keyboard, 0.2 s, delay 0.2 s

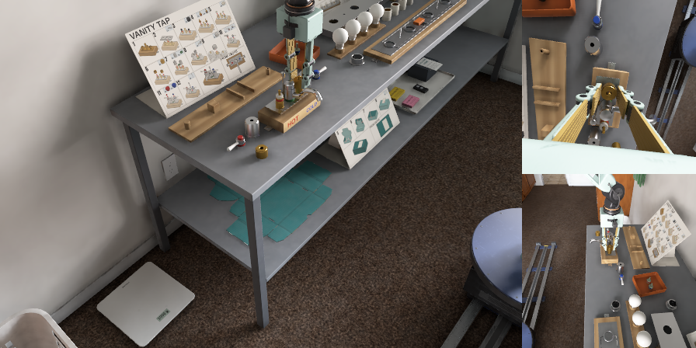R 81 930 1432, 0 100 0, 75 0 -66, 40. Base. Camera 1842, -3 69 72, 100 5 0

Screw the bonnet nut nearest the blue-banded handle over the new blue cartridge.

> d2 s7
